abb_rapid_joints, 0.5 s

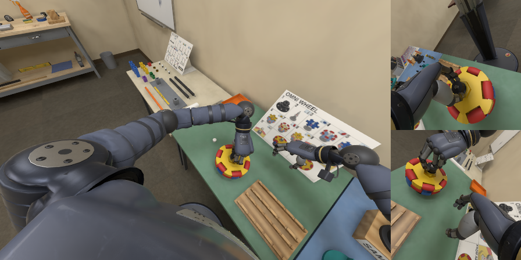R joints 39 53 -49 103 79 -60 -28, 500 -200 979, 0 0 -100, 45 89 0, 62, tips 15 8 124, 24 85 125, 6 85 125, -10 40 66, -21 39 60. L joints 54 13 -66 78 91 -96 -91, 428 -6 956, 0 -2 -100, 87 49 -1, 30, tips 16 -23 124, 24 -67 125, 6 -68 125, -10 -43 56, -22 -42 51. Torso joints 820. Base. Camera 115 35 1521, 51 28 -81, 47 -88 0
T_ROB_R: MoveAbsJ [39.2,53.2,-48.9,103.5,78.8,-59.9,-28.4], vmax, fine, tool0;
T_ROB_R: g_MoveTo 61.6;
T_ROB_R: Set_thumb [15.2,8.3,124.3];
T_ROB_R: Set_index [23.7,84.8,125.4];
T_ROB_R: Set_middle [6.5,85.0,125.2];
T_ROB_R: Set_ring [-9.8,40.1,65.8];
T_ROB_R: Set_little [-21.4,39.5,59.6];
T_ROB_L: MoveAbsJ [54.4,13.3,-66.4,78.1,90.9,-95.9,-91.2], vmax, fine, tool0;
T_ROB_L: g_MoveTo 29.7;
T_ROB_L: Set_thumb [15.9,-23.2,124.4];
T_ROB_L: Set_index [23.5,-67.3,124.9];
T_ROB_L: Set_middle [6.1,-68.5,125.2];
T_ROB_L: Set_ring [-10.0,-43.0,55.9];
T_ROB_L: Set_little [-21.9,-42.1,50.7];
Set_torso [819.7];
Set_base [0.0,0.0,0.0];

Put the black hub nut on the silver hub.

T_ROB_R: MoveAbsJ [39.3,53.3,-48.8,103.7,78.9,-60.0,-28.3], vmax, fine, tool0;
T_ROB_R: g_MoveTo 62.0;
T_ROB_R: Set_thumb [15.3,8.3,124.3];
T_ROB_R: Set_index [23.7,85.0,125.4];
T_ROB_R: Set_middle [6.5,85.9,125.2];
T_ROB_R: Set_little [-20.8,39.6,58.9];
T_ROB_L: MoveAbsJ [55.7,16.6,-69.4,81.2,93.8,-88.9,-83.4], vmax, fine, tool0;
T_ROB_L: g_MoveTo 33.1;
T_ROB_L: Set_thumb [15.7,-20.9,124.5];
T_ROB_L: Set_index [23.9,-69.5,124.9];
T_ROB_L: Set_middle [6.2,-70.9,125.1];
T_ROB_L: Set_ring [-10.1,-43.2,55.8];
T_ROB_L: Set_little [-21.6,-42.1,50.6];
Set_torso [818.4];
